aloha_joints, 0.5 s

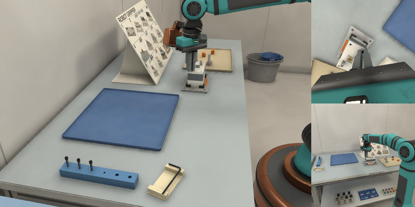R joints -23 -2 101 0 81 55, 590 224 88, 0 0 -100, 53 85 0, 6. Camera 254 1189 495, 39 -78 -48, -90 -44 -2
[-0.399, -0.036, 1.765, 0.004, 1.409, 0.955, 0.06]

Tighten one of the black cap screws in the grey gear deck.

[-0.400, -0.035, 1.766, 0.003, 1.408, 1.352, 0.00]
